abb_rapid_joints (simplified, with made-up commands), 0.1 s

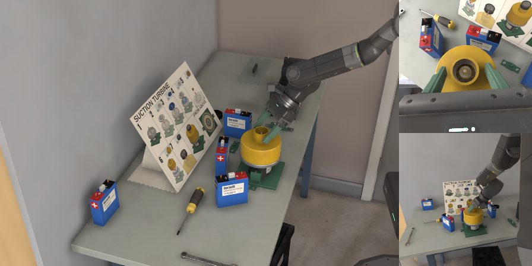R joints 14 28 91 41 34 115, 598 -100 168, 59 23 -77, 37 -93 0, 74. Torso joints 416. Camera 635 1287 1129, 10 -82 -57, -99 -10 -3
MoveAbsJ [14.0,28.5,90.7,41.2,34.0,115.0], v10, fine, tool0;
g_MoveTo 74.1;
Set_torso [416.1];

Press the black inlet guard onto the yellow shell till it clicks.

MoveAbsJ [14.6,27.1,90.3,39.8,35.8,116.4], v60, fine, tool0;
